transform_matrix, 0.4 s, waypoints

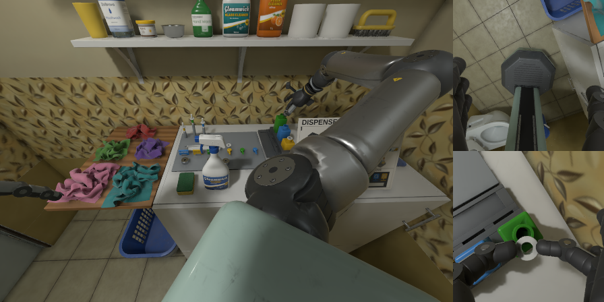R 182 -874 1017, 48 -21 -85, 2 -97 25, 18, tips 0 -20 129, 23 79 145, 0 15 131, -23 79 145. L 484 29 1132, 0 0 -100, 0 -100 0, 126, tips 0 76 145, 23 -74 147, 0 -74 147, -23 -74 147. Base. Head -61 42. Camera 93 -76 1406, 36 -64 -68, -87 -49 0
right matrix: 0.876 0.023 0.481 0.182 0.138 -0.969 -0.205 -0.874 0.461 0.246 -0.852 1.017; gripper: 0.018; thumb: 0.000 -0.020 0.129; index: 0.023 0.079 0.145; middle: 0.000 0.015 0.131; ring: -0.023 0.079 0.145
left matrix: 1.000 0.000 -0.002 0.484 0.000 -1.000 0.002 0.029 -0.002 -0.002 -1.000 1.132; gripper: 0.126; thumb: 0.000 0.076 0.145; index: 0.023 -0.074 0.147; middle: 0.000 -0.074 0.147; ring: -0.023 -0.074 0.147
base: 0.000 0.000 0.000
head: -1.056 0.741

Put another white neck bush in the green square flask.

right matrix: 0.876 0.024 0.482 0.191 0.139 -0.969 -0.205 -0.874 0.462 0.246 -0.852 1.013; gripper: 0.003; thumb: 0.000 -0.014 0.126; middle: 0.000 0.008 0.127
left matrix: 1.000 0.000 -0.001 0.485 0.000 -1.000 0.002 0.029 -0.001 -0.002 -1.000 1.132
